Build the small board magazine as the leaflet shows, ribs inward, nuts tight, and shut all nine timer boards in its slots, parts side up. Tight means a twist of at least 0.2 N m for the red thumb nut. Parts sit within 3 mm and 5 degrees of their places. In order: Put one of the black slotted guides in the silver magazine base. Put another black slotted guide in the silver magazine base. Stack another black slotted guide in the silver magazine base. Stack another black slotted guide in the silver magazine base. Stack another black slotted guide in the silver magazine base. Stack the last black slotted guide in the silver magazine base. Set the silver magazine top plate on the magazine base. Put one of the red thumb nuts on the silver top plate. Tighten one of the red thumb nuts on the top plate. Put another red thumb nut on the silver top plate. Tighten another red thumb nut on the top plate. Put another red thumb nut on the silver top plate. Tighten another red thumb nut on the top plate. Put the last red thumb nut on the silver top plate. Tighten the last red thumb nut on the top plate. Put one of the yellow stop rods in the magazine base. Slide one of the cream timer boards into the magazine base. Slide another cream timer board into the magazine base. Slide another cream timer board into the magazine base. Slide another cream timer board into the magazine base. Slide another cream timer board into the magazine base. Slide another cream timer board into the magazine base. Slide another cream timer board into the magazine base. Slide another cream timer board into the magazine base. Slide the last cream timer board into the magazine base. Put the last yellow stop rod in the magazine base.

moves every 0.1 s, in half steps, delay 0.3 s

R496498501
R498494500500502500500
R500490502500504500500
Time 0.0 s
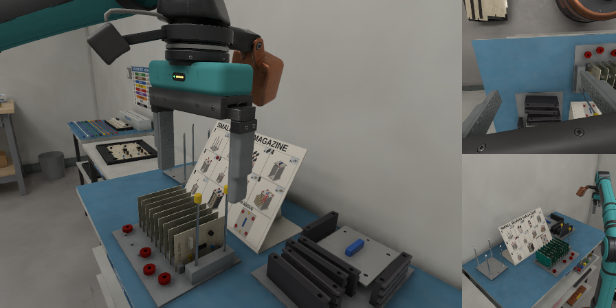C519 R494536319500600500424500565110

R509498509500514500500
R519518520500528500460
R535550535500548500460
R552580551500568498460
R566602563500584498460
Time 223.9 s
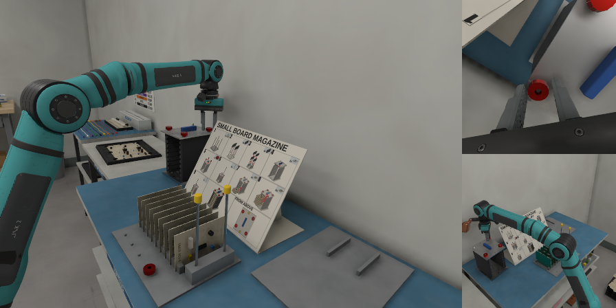C519 R479567514500600500400500503034

R500498498500368500500
R498498498500368500500
R498498498500368500500
R498498498500368500500
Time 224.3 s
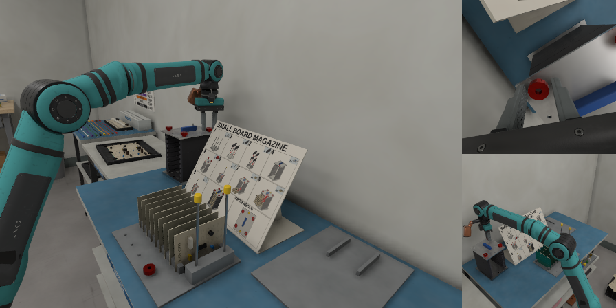C519 R479567514500600500418500443034

R500496498500368500500
R500498498500368500500
R500498498498366500500
R500498498498374500500
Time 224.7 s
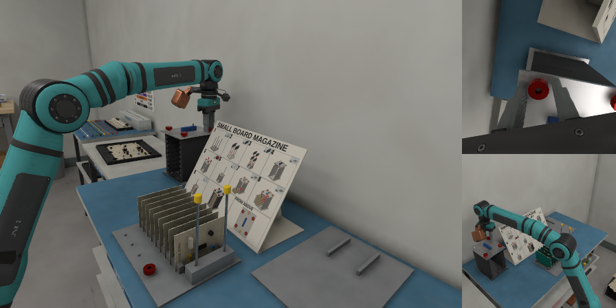C519 R479567514500600500480500402034

R500498498500410500500
R498498498500452500479
R498496498500482500500
hold
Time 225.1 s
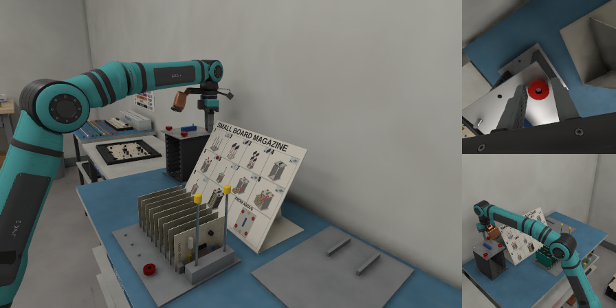C519 R479567514500600500552500415034

hold
R500496498500508500500
R500496498500544500500
R500496498500584500500
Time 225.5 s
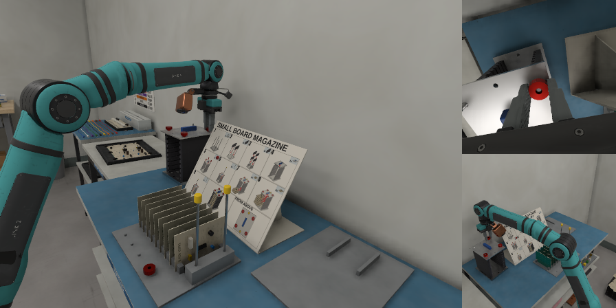C519 R479567514500600500563500423024

R500496498500614500500
R500496498500626500500
R500496498500630500500
R500496498500632500500
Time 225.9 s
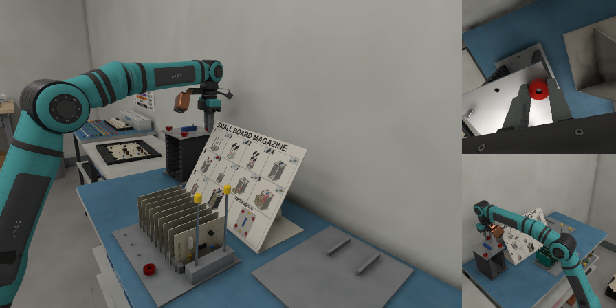C519 R479567514500600500539500408024

R500496498500634500500
R500496498500634500500
R500496498500632500500
R498496498500632500500
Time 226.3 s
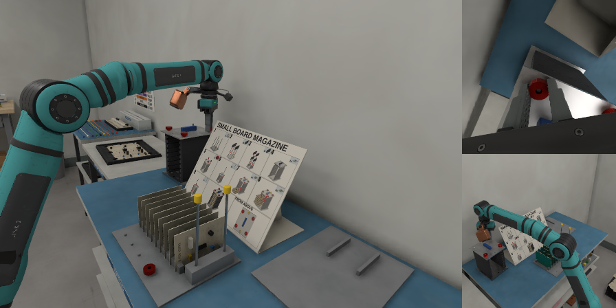C519 R479568514500600500465500406024

R498498498500632500500
R497498496500626500500
R497496496500590500500
R497496496500550500514
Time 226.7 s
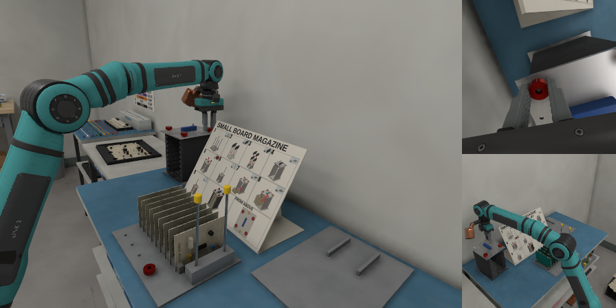C519 R479568514500600500410500457024

R497496496500518500510
hold
hold
hold
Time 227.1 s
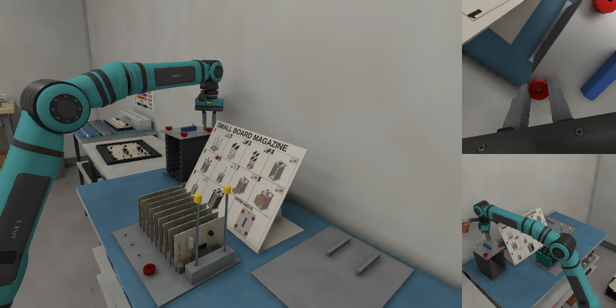C519 R479567514500600500400500504036

hold
R500498498
hold
hold
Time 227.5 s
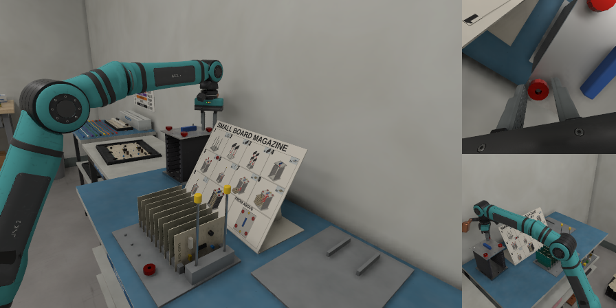C519 R479567514500600500400500505034

R500498498500458500500
R500498498500416500500
R498498498500382500500
R498496498500370500500
R498496498500368500500
R500498498500368500500
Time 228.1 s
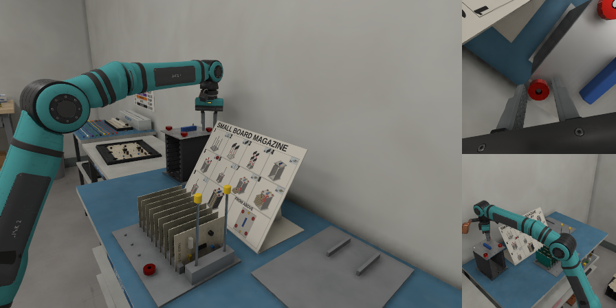C519 R479568514500600500403500477034

R500498498500368500500
R500498498500368500500
R500498498498366500500
R500498498498366500500
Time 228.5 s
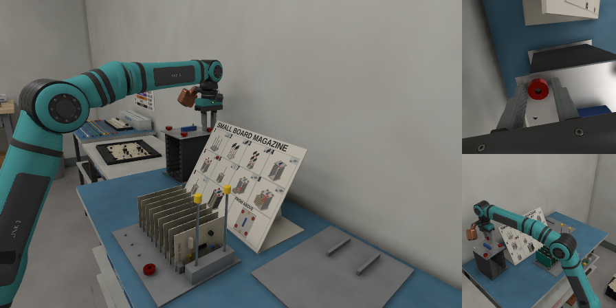C519 R479567514501600500445500416034

R500498498498368500500
R498496498500374500500
R498496498500410500500
R498496498500450500479
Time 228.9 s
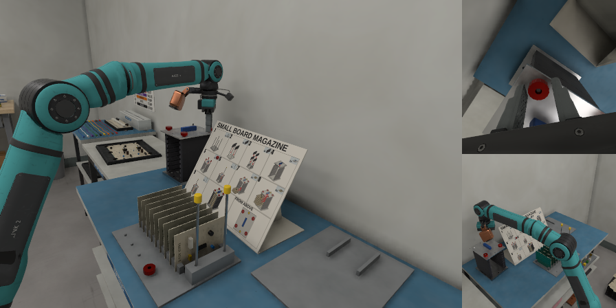C519 R479568514500600500519500402034

hold
hold
hold
R500498498500508500500
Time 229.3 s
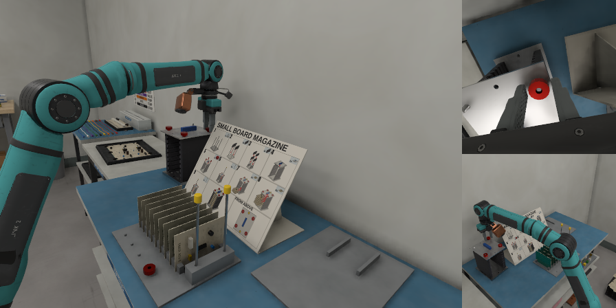C519 R479567514500600500563500422025

R500498498500544500500
R500498498500584500500
R500498498500616500500
R500498498500628500500
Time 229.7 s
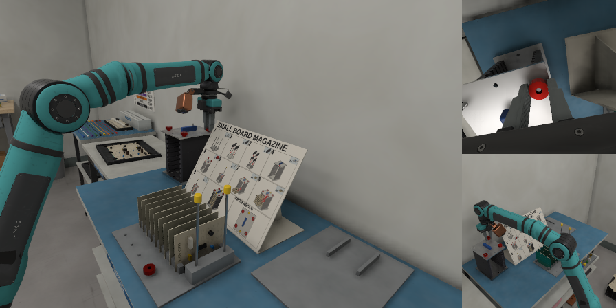C519 R479567514500600500562500421024

R500498498500632500500
R500498498500632500500
R500498498500632500500
R500498498500632500500
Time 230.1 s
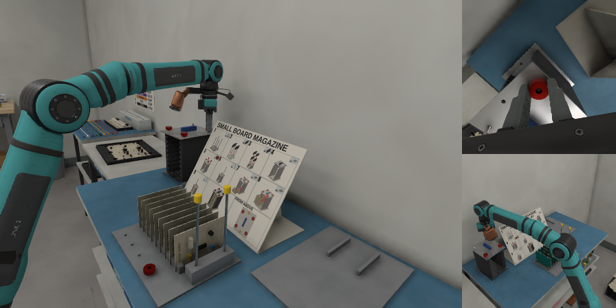C519 R479567514500600500502500400024

R500498498500632500500
R500498498500632500500
R497498496500632500500
R497498496500626500500
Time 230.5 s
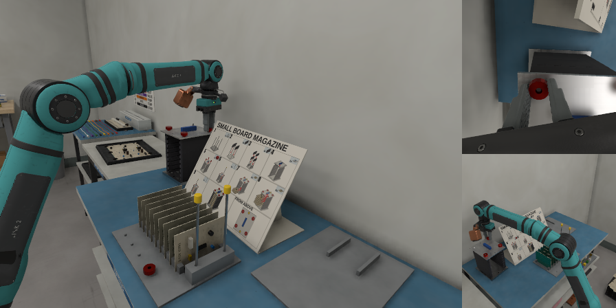C519 R479567514500600500433500426024

R497498496500590500500
R497498496500550500515
R497498496500518500510
hold
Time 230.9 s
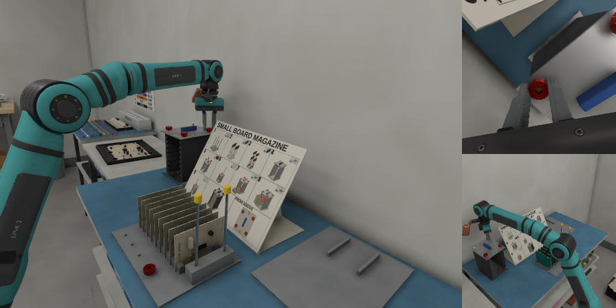C519 R479568514500600500400500491024

hold
R500498500500492500500
R500498498500458500500
R500498498500416500500
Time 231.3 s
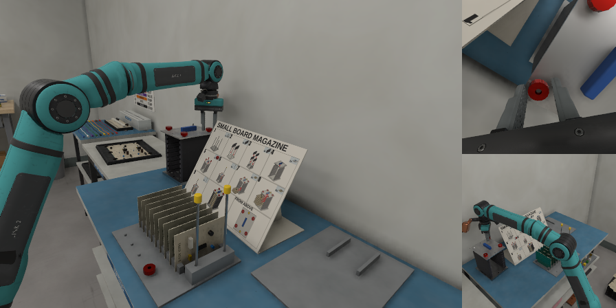C519 R479568514500600500400500505034

R500496498500386500500
R498496498500372500500
R498498498500368500500
R498498498500368500500
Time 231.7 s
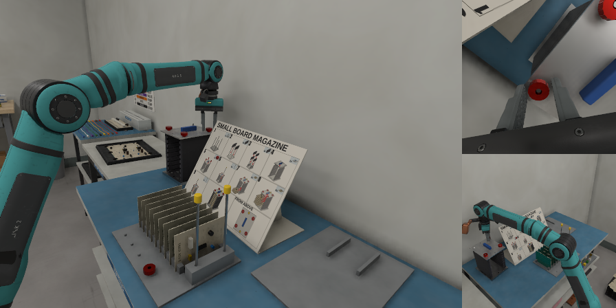C519 R479568514500600500403500477034

R500498498500368500500
R500498498500368500500
R500498498498366500500
R500498498498366500500
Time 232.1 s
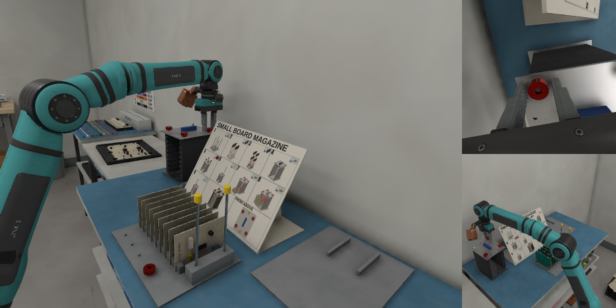C519 R479568514501600500445500416034

R500498498498368500500
R500498498500374500500
R498496498500410500500
R498496498500450500479
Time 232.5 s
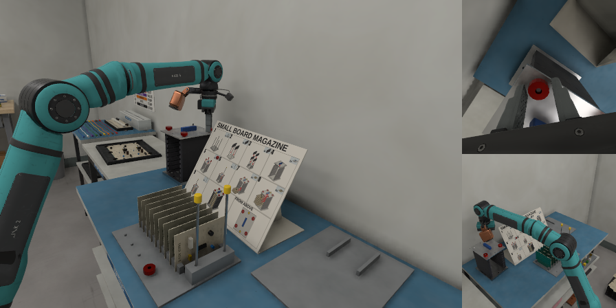C519 R479568514500600500519500402034

hold
hold
hold
hold
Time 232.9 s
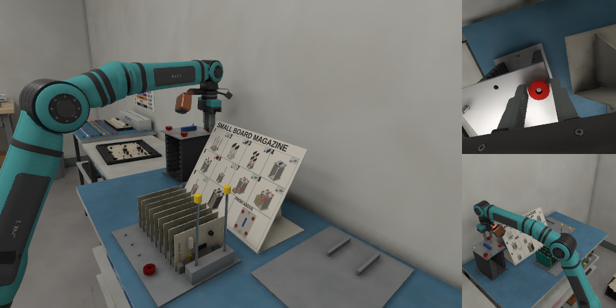C519 R479568514500600500563500422025

hold
R500498498500544500500
R500498498500586500500
R500498498500618500500
R500498498500628500500
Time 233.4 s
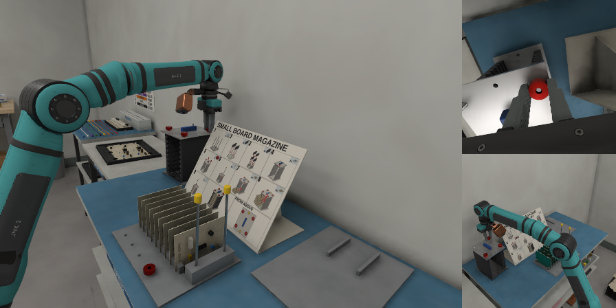C519 R479568514500600500560500420024

R500498498500632500500
R500498498500632500500
R500498498500632500500
R500498498500632500500
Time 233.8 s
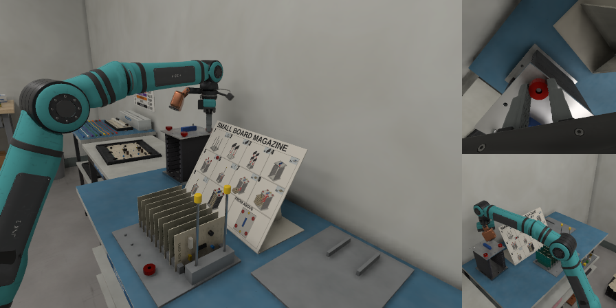C519 R479568514500600500493500400024

R498498498500634500500
R498498498500634500500
R498498498500634500500
R499498496500626500500
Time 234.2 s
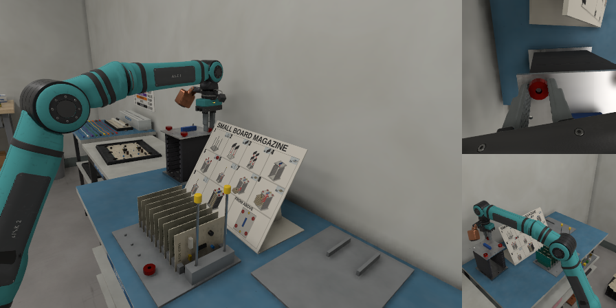C519 R479568514500600500426500433024

R499498496500590500500
R497498496500548500514
R497498496500518500510
hold
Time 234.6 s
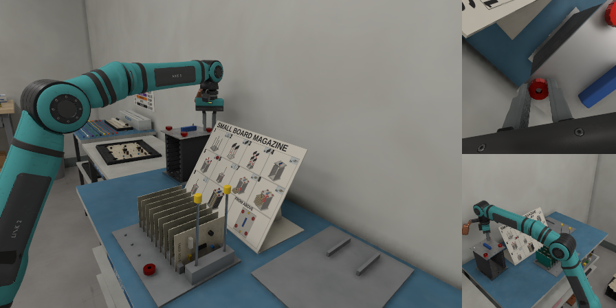C519 R479568514500600500400500497024

hold
R500498498500492500500
R500498498500456500500
R500498498500416500500
